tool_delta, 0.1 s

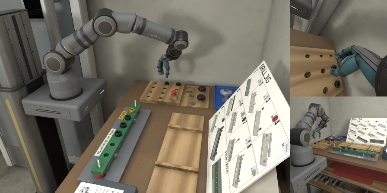R 77 442 1040, -1 100 0, -46 0 89, 33, tips 13 17 104, 20 62 105, 5 62 105. Base. Camera 534, -2 48 88, 100 4 0

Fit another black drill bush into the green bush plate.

R468526522500499491501t500500500i500500500m500500500 B500500500
